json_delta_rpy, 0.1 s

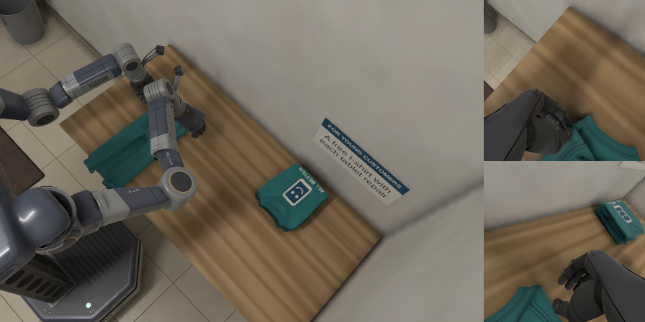R 587 -89 875, 3 22 -98, 50 -85 -18, 22, tips 15 29 125, 21 65 125, 4 65 125, -13 66 122, -28 68 109. L 582 73 834, 0 -65 -76, -30 -73 62, 0, tips 16 -45 123, 21 -59 126, 4 -53 125, -13 -50 121, -28 -51 109. Base. Camera 140 -593 2163, 34 21 -92, 70 -71 10

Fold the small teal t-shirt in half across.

{"right": {"position": {"x": 1.7, "y": 3.5, "z": -3.2}, "rotation": {"roll": -0.8, "pitch": 0.2, "yaw": -1.6}}}
